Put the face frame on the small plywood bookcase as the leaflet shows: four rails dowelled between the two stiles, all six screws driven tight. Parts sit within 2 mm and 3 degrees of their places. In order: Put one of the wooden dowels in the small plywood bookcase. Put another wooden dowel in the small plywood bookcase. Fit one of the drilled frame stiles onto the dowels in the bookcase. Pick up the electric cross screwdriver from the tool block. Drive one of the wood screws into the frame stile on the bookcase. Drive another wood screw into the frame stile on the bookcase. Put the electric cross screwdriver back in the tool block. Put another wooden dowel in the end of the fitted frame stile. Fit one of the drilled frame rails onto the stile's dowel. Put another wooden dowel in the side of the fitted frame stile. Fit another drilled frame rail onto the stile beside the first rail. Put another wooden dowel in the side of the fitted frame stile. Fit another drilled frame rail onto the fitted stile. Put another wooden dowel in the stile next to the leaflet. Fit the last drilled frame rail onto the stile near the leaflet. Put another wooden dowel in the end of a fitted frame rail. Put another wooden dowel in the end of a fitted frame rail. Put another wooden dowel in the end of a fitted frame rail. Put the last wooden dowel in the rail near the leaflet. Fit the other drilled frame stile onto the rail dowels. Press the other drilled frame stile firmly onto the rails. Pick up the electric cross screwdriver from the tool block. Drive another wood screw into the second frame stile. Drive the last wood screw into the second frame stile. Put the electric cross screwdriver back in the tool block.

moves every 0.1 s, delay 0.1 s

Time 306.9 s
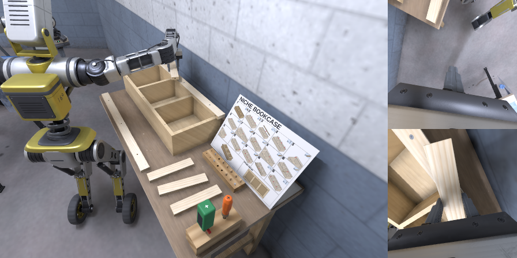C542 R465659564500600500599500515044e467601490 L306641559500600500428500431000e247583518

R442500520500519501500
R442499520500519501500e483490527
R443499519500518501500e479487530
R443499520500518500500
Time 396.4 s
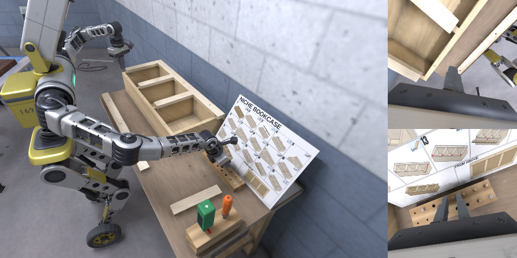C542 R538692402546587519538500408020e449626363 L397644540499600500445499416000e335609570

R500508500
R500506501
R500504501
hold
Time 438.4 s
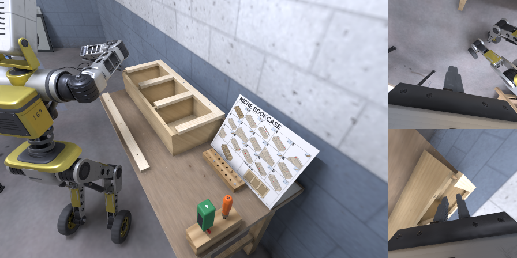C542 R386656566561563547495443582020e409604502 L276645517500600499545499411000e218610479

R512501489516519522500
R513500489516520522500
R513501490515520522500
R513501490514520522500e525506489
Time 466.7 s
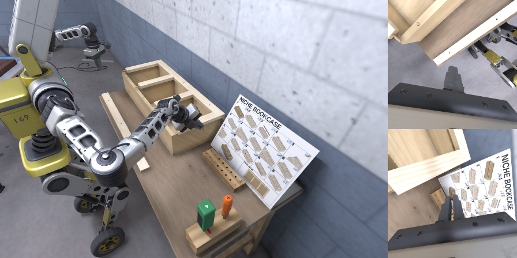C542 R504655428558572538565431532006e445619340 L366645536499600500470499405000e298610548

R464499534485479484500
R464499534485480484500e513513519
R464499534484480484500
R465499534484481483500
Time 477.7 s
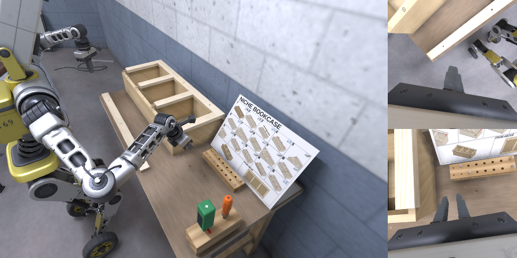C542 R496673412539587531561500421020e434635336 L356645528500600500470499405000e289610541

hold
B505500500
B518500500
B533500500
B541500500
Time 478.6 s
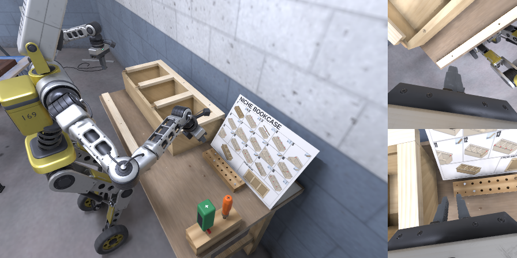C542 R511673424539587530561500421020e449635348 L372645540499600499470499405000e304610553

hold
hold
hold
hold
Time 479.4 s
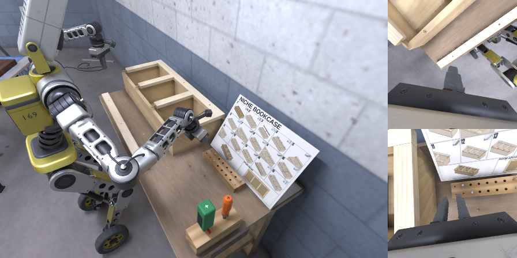C542 R513673421539587530561500421020e448635347 L371645540500600500470499405000e303610552

R530512468
R532512466
R533512466
R533512466
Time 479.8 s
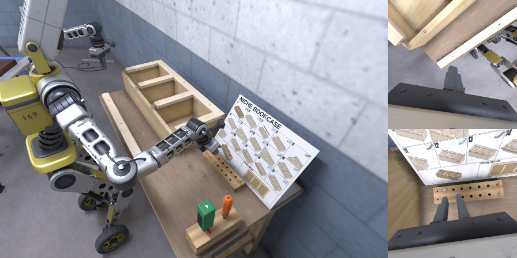C542 R527679406539587531562500421020e448635347 L371645540500600500470499405000e303610552

R532512466500501499500
R532512467
R532511468
R529510470
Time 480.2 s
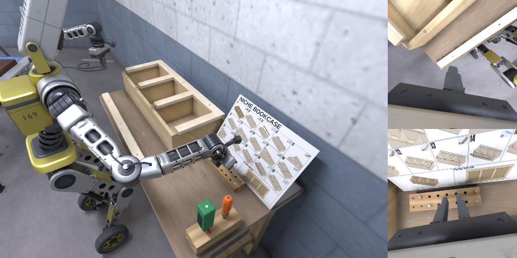C542 R540683393539587531561500421020e451637351 L371645540500600500470499405000e303610552

R521508478
R513506487
R507502494
R503500498
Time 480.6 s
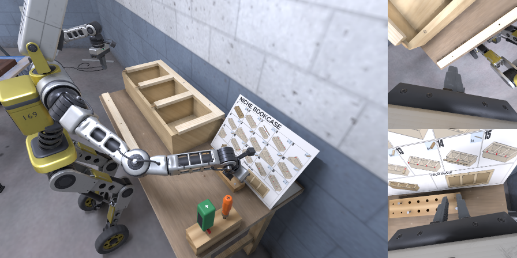C542 R549687383539587531561501421020e456638360 L371645540500600500470499405000e303610552

hold
R500500500
R500501500
R500504500
R500508500
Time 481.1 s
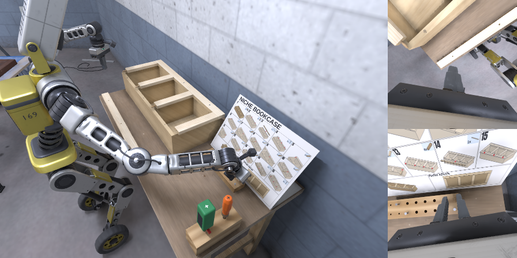C542 R550687383540587530561500421020e456638361 L371645540500600500470499405000e303610552

R500512500
R499514500
R499513500
R500510500
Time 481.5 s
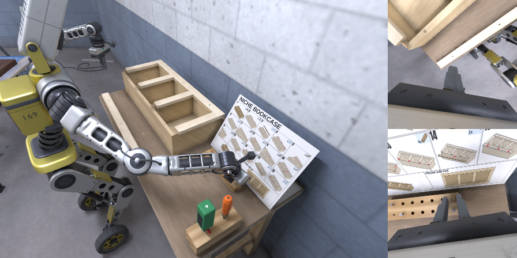C542 R550692383540587530561500421020e456640362 L371645540500600500470499405000e303610552

R500507500
R500505500
hold
hold
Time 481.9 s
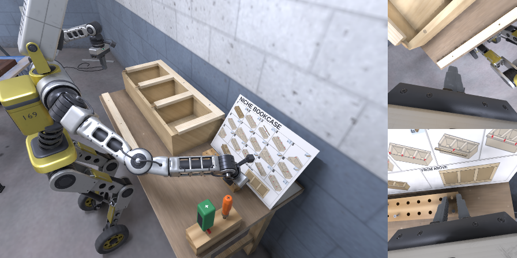C542 R550696383540587530561500421020e456641363 L371645540500600500470499405000e303610552

hold
R500500500500500500480
hold
hold
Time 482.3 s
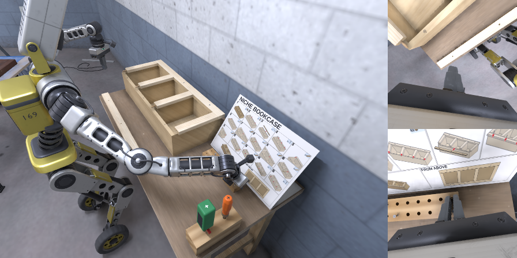C542 R550696383540587530561500421007e456641363 L371645540500600500470499405000e303610552

hold
R500498500
R500494500
R500487500
R500480500
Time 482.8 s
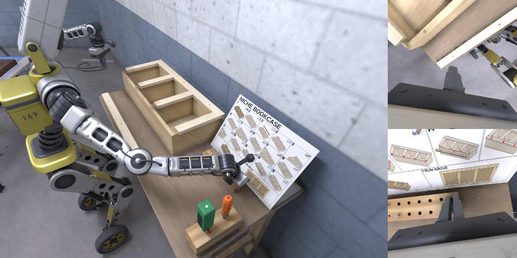C542 R550694383540587530561500421006e456640362 L371645540500600500470499405000e303610552

R500476500500499500500
R499476502499496498500
R496480506497491495500
R492485510494484492500
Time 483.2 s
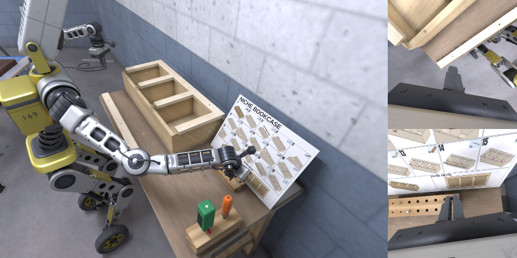C542 R550684383541586531564497423006e456638359 L371645540500600500470499405000e303610552

R490490512492478489500
R489493514491475487500
R488494515490474486500
R487494516489474485500e490491482
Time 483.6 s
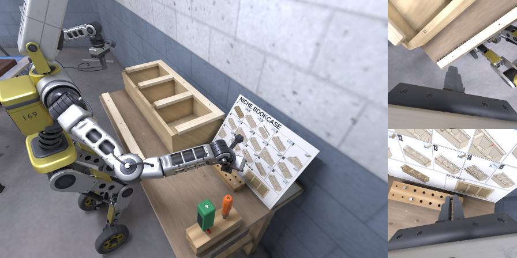C542 R545680389544583534583476450006e452637352 L371645540500600499470499405000e303610552

R487493516489474485500
R487493516489475485500
R488494515489476485500
R488494515488476484500
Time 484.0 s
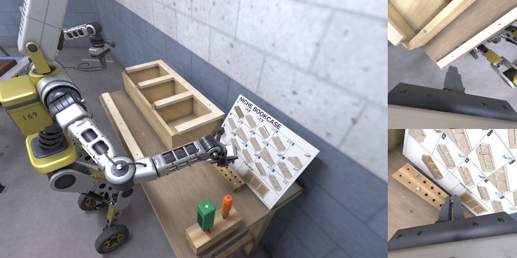C542 R539677396549578539586450490006e447633345 L371645540500600499470499405000e303610552

R488493516488476484500
R487493516487476484500
R487494515487477483500
R488494515487478483500
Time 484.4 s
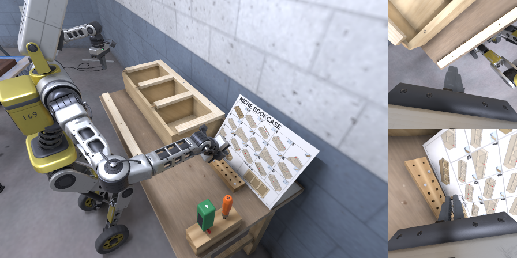C542 R534674403553573543568433531006e445627340 L371645540500600500470499405000e303610552

R488494515486478483500
R488493515486478482500
R487493515486478482500
R487493516486479482500
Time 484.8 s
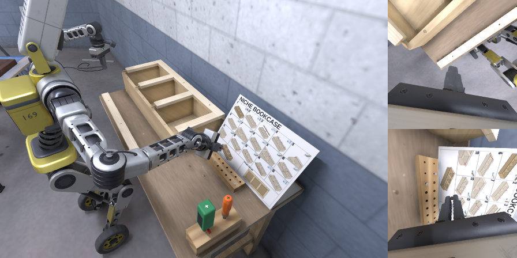C542 R528671409558567547532429563006e444618338 L371645540500600500470499405000e303610552

R488494516485480482500
R487494515485480481500
R487493515485481481500
R487493515484481481500
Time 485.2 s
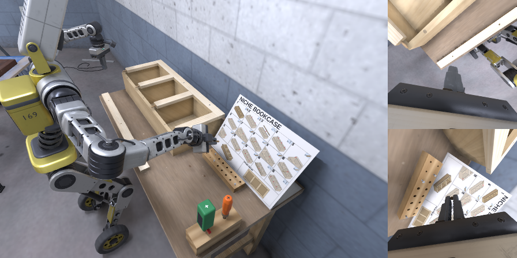C542 R523668416561561550491443581006e445608338 L371645540500600500470499405000e303610552

R488493515484482480500
R488493515484482480500
R488493515484483480500
R489494514484484480500
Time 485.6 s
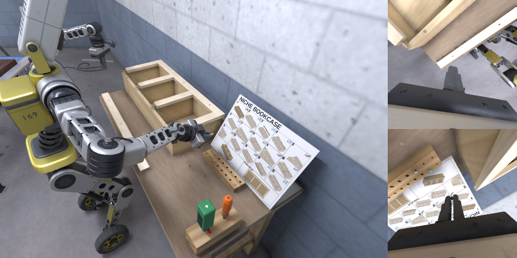C542 R517665423564555553454472584006e445607338 L371645540500600500470499405000e303610552

R491495512487487484500
R493496509491491489500
R496498505495495493500
R498500502498498497500
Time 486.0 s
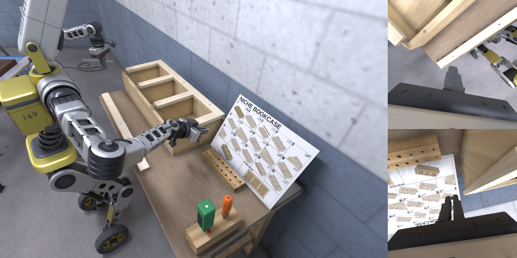C542 R513663428566550556436498577006e445609338 L371645540500600500470499405000e303610552

hold
R500500500
hold
B495500496
B483500486
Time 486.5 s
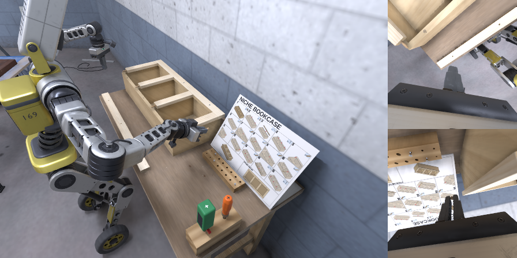C542 R513663428566550556436500577006e445609338 L371645540500600500470499405000e303610552

B468501473
R499498498 L499499498 B456501464
R499499498 B453501462
B459501467
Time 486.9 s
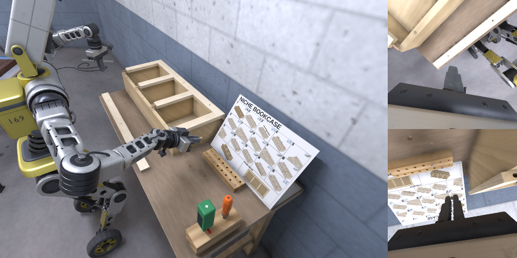C542 R503663409570550551441500581006e428609324 L369645531499600499464499407000e303610548

B472501477
hold
R501501502
R502501502
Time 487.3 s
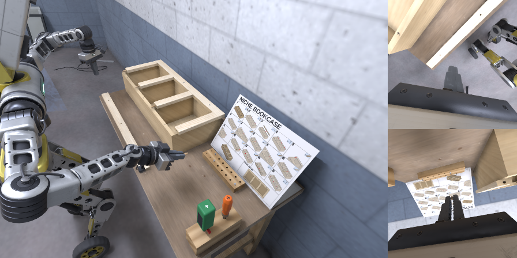C542 R490663390574549546447500585006e409609312 L365645521500600500457500410000e301610544

L499500500
hold
hold
R499500502
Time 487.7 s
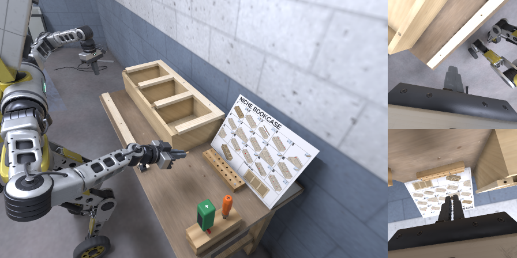C542 R491663391574550546447500585006e410609312 L366645522500600500457499410000e301610544

R494500508
R488500517
R479501530
R470501543
